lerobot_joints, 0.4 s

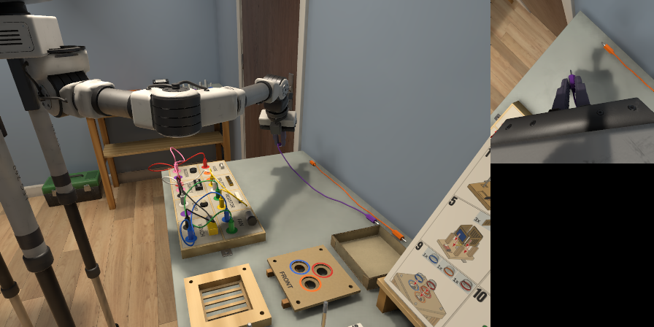R joints 52 89 -92 94 -85 63 -15, 835 34 907, 24 35 -90, 83 -56 0, 12. Torso joints 650. Base. Camera 455 -869 1285, 25 87 -43, 96 -28 -3
{"j1.pos": 51.7, "j2.pos": 89.1, "j3.pos": -92.3, "j4.pos": 93.8, "j5.pos": -84.7, "j6.pos": 63.1, "j7.pos": -15.2, "grip.pos": 11, "t1.pos": 650.2, "forward.pos": 0.0, "left.pos": 0.0, "turn_left.pos": 0.0}

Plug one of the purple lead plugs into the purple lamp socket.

{"j1.pos": 60.4, "j2.pos": 98.4, "j3.pos": -92.1, "j4.pos": 107.8, "j5.pos": -82.2, "j6.pos": 72.0, "j7.pos": -1.6, "grip.pos": 0, "t1.pos": 650.2, "forward.pos": 0.0, "left.pos": 0.0, "turn_left.pos": 0.0}
